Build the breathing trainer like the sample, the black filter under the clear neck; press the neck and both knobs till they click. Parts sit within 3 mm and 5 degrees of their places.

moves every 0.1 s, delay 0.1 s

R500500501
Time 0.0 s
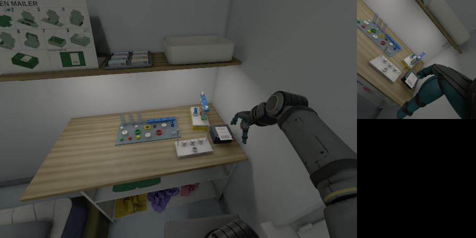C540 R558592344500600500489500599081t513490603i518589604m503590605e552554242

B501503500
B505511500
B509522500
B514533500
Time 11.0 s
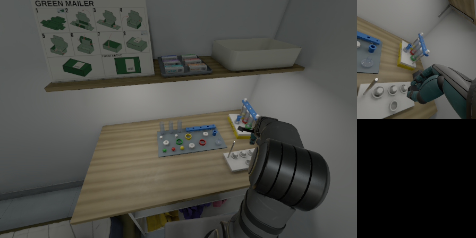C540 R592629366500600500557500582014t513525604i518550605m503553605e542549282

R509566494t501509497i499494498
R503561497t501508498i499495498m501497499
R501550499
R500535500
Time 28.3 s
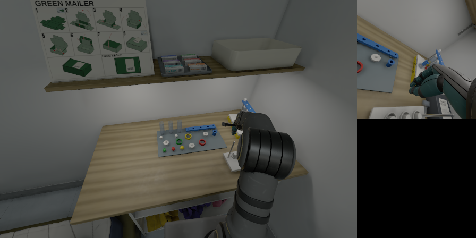C540 R575634387500600500537500593000t512536605i518545606m504545606e542554296

R517498502500496500500t502515494i499490496m500495498
R532496503499492500500t501510496i499495497m500499499
R546494505498488500500t501495499i500505499m500508500
R556493506498484501500t501482501i500515500m500515501
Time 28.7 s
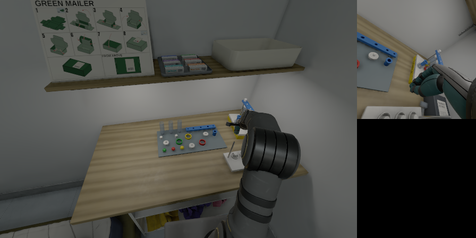C540 R583633388501600499530501595000t512538604i518545605m504545605e547556297

R563492506498481501500t501479501i500516500m500512500
R566491506498479501500m500511500
R567491507498478500500i500506500
R564496507498478500500
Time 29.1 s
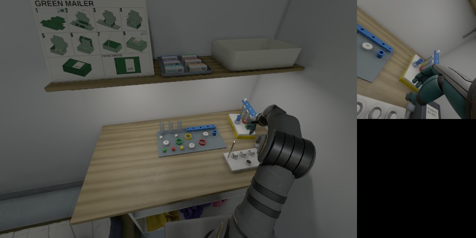C540 R603630390500600496509504600030t513518605i518561605m503560605e562564302

R560502507498480500500
R552513505499481500500
R540531503499483500500
R526546501499485500500
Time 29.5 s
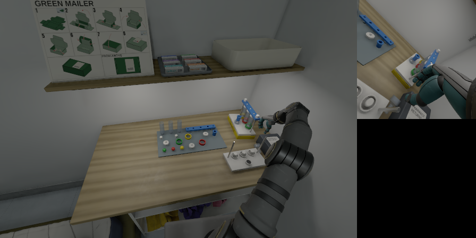C540 R619632392501600494489506599032t513517605i518562605m503561605e573578307

R514555501
R505554501
R501545501
R500534500
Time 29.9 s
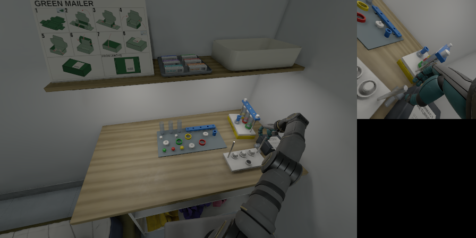C540 R624649392501600493479507597032t513517605i518562605m503561605e580597312

R500523500
R500515500
R500509500
R500506500
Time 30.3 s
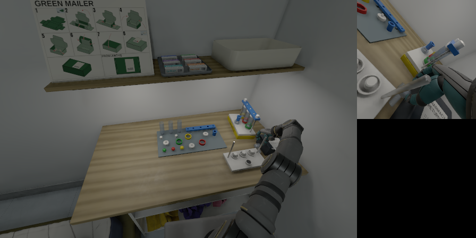C540 R624657392502600493479507598032t513517605i518562605m503561605e581599312

R500504500
hold
hold
hold
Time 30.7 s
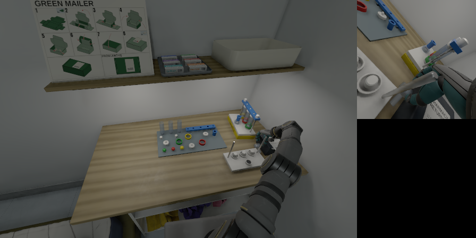C540 R624658392502600493479507598032t513517605i518562605m503561605e581600312

R499500500
hold
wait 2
R500504501500502500500
R499508501500503500500
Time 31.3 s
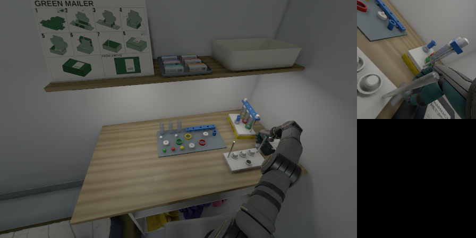C540 R624658392502600493479507598032t513517605i518562605m503561605e581599312

R499512500500503500500
R498513500500502500500t500504500i500498500m500497500
R499511500t500506500i500495500m500495500
R499509500t500506500
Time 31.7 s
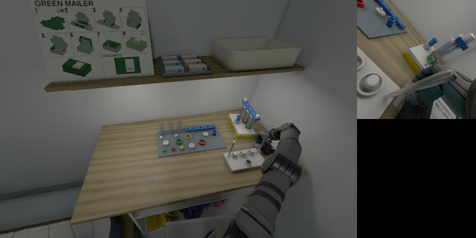C540 R624662392501600493482507598027t513520605i518560605m503559605e581599312

Rt500505500i500495500m500495500
R500503500t499505500i500495500m500495500
Ri500495500m500495500
Rt500505500i500495500m500495500
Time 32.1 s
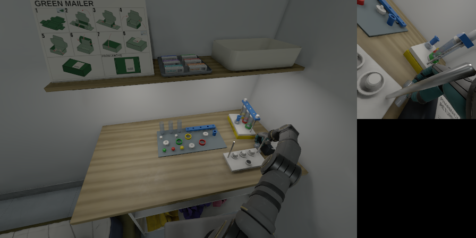C540 R624664392501600493482507598016t513525605i518554605m504553605e581600312

Rt500500499i500495500m500495500
Rt500503499i500499500m500499500
Rt501508498i500498499m500499499
Rt501510498i500498499
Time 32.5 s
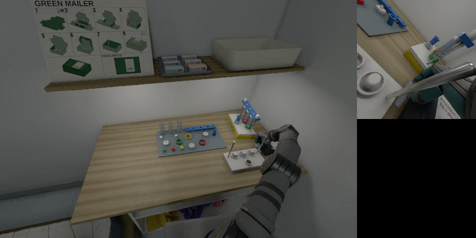C540 R624664392501600493482507598014t513525605i518552606m503551606e581600312

R500494500i500496499m500498499
R499483500t500508498m500497499
R500467500
R500451500
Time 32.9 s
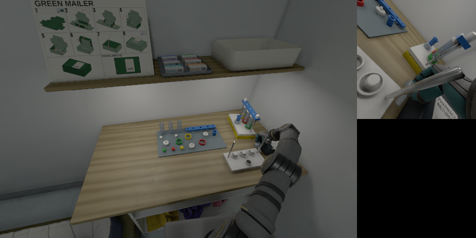C540 R624660392501600493482507598013t513526605i518552606m503552605e580598311

R500438500
R500431500
R498427500500503500500
R496426499500508500500
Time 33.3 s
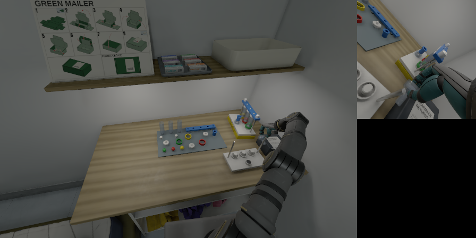C540 R624642392501600493482507598013t513526605i518551606m503552605e579594311

R490433498500512500500
R481446495500514500500
R474458493500515500500
R463470490500516500500
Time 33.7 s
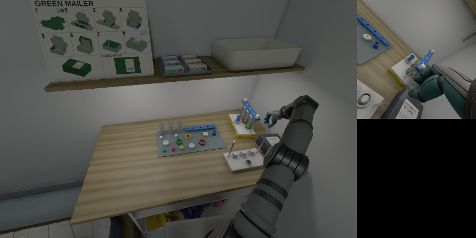C540 R619620391500600493496507600008t513530604i518550605m503550605e573579308

R450481487499519500500t500503499
R440492484499522500500
R434500482500524500500
R434504480500525500500t500504499i499497499m500498499
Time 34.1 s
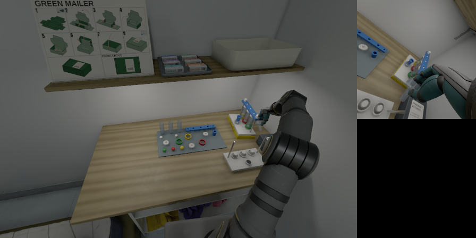C540 R602616387499600493519507598008t513530604i518549605m503550605e558560299

R435506481500525500500t501505499
R435507481500525501500
R436507482500525501500i500498499
R435506483500525501500m500498499
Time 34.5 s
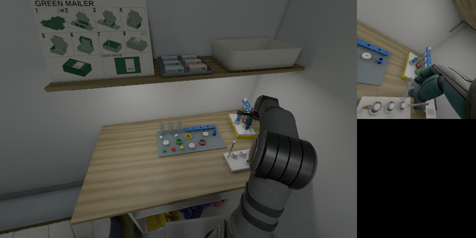C540 R582618380497600494545506589007t513530604i517549605m503550605e544551289

R435506483499525500500
R434507483499525500500
R434510482500525500500
R436518483500525500500
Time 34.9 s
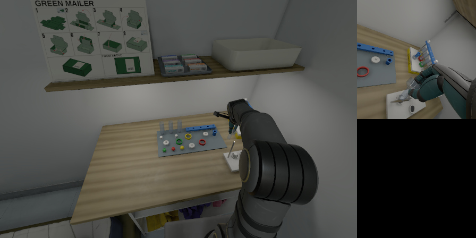C540 R563620375496600494565507576007t513530604i517549604m503550605e538549283

R442530485500524500500t499503499i500499500m500498500
R454545488500523500500
R469559492500520500500
R483566496500516500500t500504499i500497499
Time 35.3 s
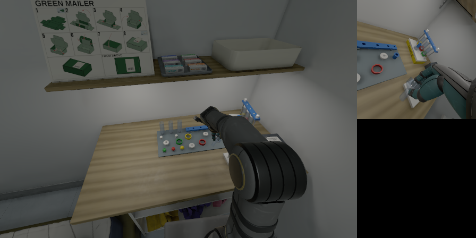C540 R545630371495600496582507557008t513530604i517550605m503550605e534549283

R493568498500510500500t500505499
R498562499
R500551499m500497499
R501537500
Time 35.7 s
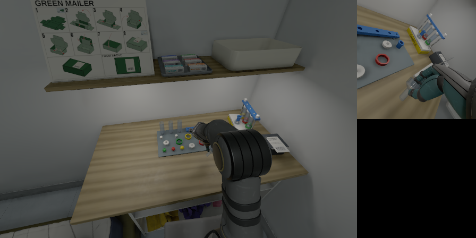C540 R542651370494600496588507547007t513530604i517549605m503550605e529553294

R501524500i500498500m500498499
R501515500t499503499i500499500
R501510500
R500507500
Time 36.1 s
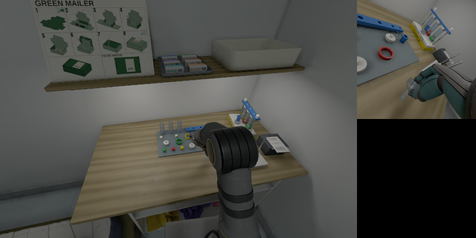C540 R542659370494600496588507547008t512530604i517549605m503550605e527557300

Rt500504499
R500502500
hold
hold
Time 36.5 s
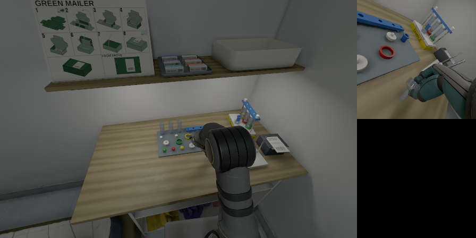C540 R542661370494600497588507547008t512530604i517549605m503550605e527557301

hold
R501501500t500503499
R501503500t500501500i500499500m500499500
R501504501t500499500i500501500m500501500
R501504501t500499500
R503503502t500498500i500502500m500502500
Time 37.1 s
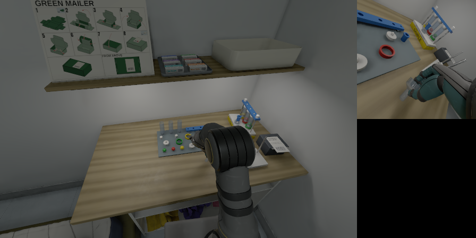C540 R542662370494600496588507547009t512529605i517550605m503551605e527558301

R504503502t500497500i500503500m500503500
R506503503t500494500i500506500m500506500
R507504504t500490500i500511500m500510500
R507503504t501487500i500514500m500513500
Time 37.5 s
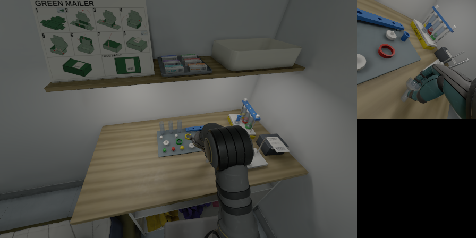C540 R543663370494600497588507547018t512524605i517554605m503555605e527558302

R508503504t501489500i500510500
R507502503
R507501503t500497500
R505500503
